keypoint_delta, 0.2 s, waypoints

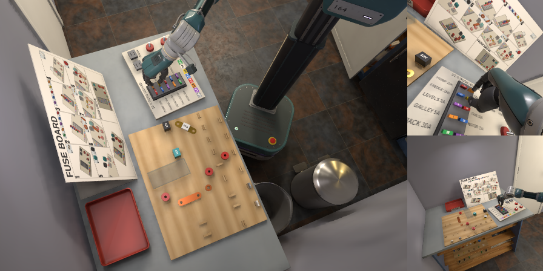R -87 987 516, -4 100 -3, -91 -5 -40, 6, tips 16 32 124, 15 62 125, 7 43 74, -10 40 66, -22 39 59. Base. Camera 1045, 8 95 31, 100 -8 0

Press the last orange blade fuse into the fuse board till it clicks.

R501500501506500504498501500t499500500i500500500m500500499r500500500l500500500 B500500500
